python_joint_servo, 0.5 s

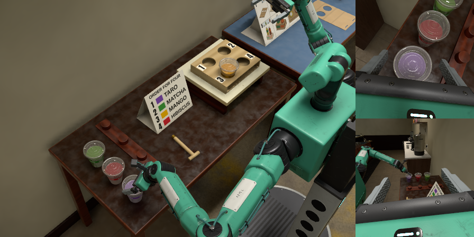R joints 64 49 -13 115 -54 65 -25, 464 -187 571, 12 99 -7, 98 -10 18, 110. L joints 56 104 -74 124 -133 45 64, 474 578 145, 63 23 -74, 34 -94 0, 110. Torso joints 611. Base. Camera -230 1053 1526, 44 -46 -77, -72 -69 0
right.servo_j([1.116, 0.857, -0.229, 2.007, -0.947, 1.132, -0.431])
right.gripper.move(0.110)
left.servo_j([0.985, 1.817, -1.299, 2.172, -2.321, 0.780, 1.116])
left.gripper.move(0.110)
torso.move(0.611)
base.move(0.000, 0.000, 0.000)

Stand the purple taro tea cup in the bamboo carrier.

left.servo_j([0.967, 1.792, -1.344, 2.155, -2.401, 0.750, 1.177])
